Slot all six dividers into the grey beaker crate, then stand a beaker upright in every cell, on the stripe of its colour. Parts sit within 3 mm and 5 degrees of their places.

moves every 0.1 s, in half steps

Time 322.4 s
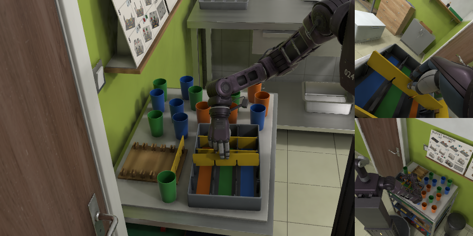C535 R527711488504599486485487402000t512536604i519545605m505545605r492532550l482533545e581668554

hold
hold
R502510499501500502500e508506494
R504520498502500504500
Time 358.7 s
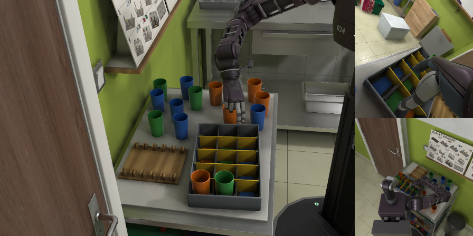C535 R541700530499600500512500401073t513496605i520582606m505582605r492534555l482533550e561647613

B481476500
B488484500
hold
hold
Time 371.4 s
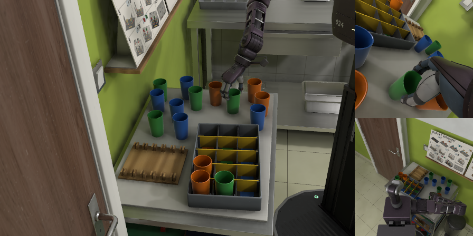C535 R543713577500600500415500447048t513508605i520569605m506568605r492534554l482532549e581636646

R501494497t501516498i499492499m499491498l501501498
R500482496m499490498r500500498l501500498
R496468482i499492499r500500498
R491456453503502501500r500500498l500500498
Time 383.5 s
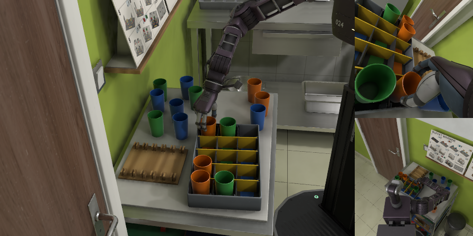C535 R516712531500600501438501421047t513505604i520566605m505565605r491536547l482535543e557649608

Rt500503500i500499500m500499500r500501500
Rt500498500i500502500m500502500r500499500
Rt500497500i500504500m500504500r500499500
Rt500494500i500509500m500509500r500499501l500500501
Rt500488500i500515500m500516500r500499503l500498502
Rt500492500m500513500l500499502
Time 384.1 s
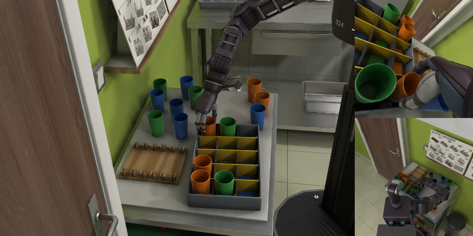C535 R516712531500600501438501421064t513499604i520575605m505575606r492534548l482535544e557649608

Rt500498500r500499506l501498504
R500496500
R496484502l500500502
R482472508r500500502l500500501
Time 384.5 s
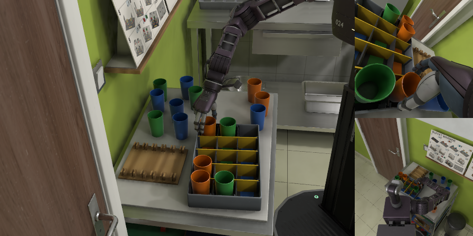C535 R516711531500600501438501421073t513497605i520582605m505582605r492533554l482533548e557649608

R453474522500498500500l500500501
R427482537500496500500r500500501l501499502
R412486543500494500500l500500501
R414486543500494500500l500500501
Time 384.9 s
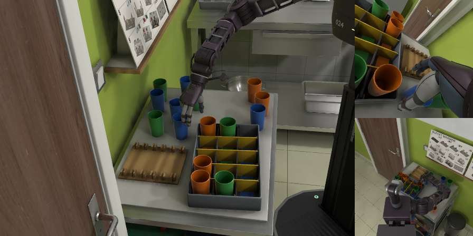C535 R505707537500600501440501420073t513497604i520582605m505582605r492533555l482533549e554644608

R435490531l500500501
R462492518501498502500
R485496509501498502500
hold
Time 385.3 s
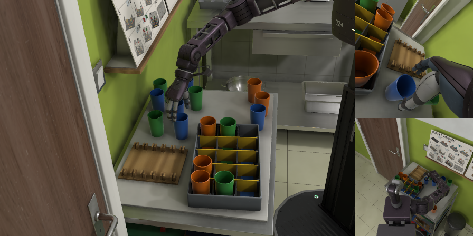C535 R493705543500600501442501419073t513497604i520582605m505582605r492533555l482532550e552642605

hold
hold
R505518496t500505500i500495500m500495500
R506534495
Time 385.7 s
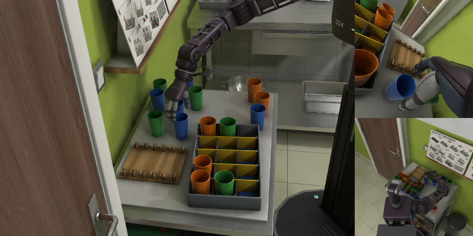C535 R493707543500600501442501418072t513497605i520581605m505582605r492533555l482532550e552643604

R506538495t500505500i500495500
R504526498t500505500i500495500m500495500
R502514499t499505500i500495500m500495500
Rt499505500i500495500m500495500
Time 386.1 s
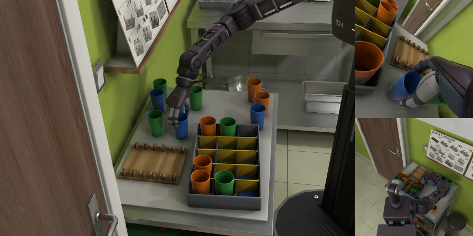C535 R493713542500600501442501418058t513504605i520574605m505575605r492533555l482532550e553646602

Rt500504500i500495500m500495500
R504498498t500504500i500495500m500495500
Rt500504500i500495500m500495500
Rt500499500i500495500m500495500
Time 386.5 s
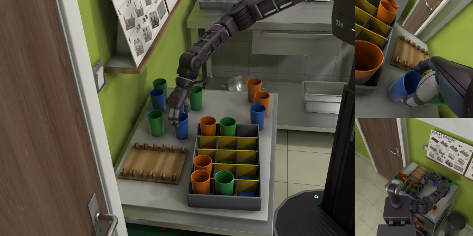C535 R493713542500600501442501418049t512507605i520569605m505569605r492533555l482532550e553646602

Rt500505500i500498500m500498500
Rt501512499i499496500m500497499r500501498l500501498
Rt501518498i499495499m500495498r500500497l501500498
hold
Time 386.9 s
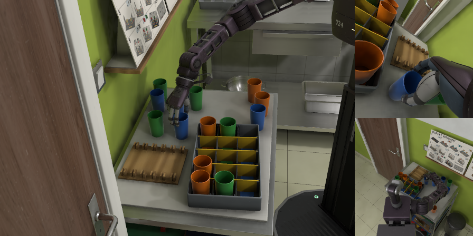C535 R493713542500600501442501418047t513509604i520569605m505569605r492534553l482533548e553646602

R502488499t501516498i499491499m500491498r500500498l501500498
R502472499r500500498
R505446496r500500498l500500498
R507418492r500500498l500500498
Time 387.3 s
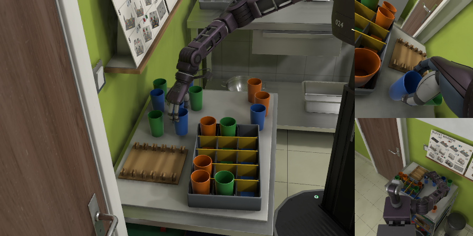C535 R493706542500600501442501418047t513509604i520568605m505569605r492533551l482533546e552643604

R520412471e488458521
R537430438500502500500t500516498m500492499r500500498l500501498
R551456412
R557474400
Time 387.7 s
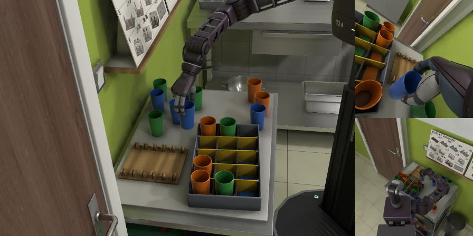C535 R501693529500600501441501419047t513510604i520568605m505569605r492533549l482534544e550638604

R559484399r500501499l500501499
R561486399499502498500
R561484399
R561484399498502501500e495508427
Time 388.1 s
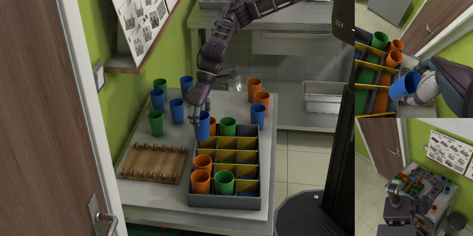C535 R512691509501600500440501420047t513510604i520568605m505569605r492534548l482535543e548640592

R561484399r499501499l500501499e497504424
R561484399e499500419
R561484399500502500500e506504413
R560484397e512504408
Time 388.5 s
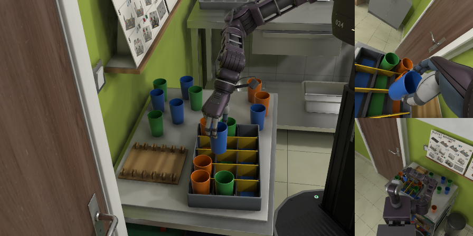C535 R524688489500600500440500420047t513510604i520568605m505569605r491535547l482536543e549641576

R560482397500502500500e518500406
R561484399e524496405
R562484400500502500500e530494404
R560484401e536490403
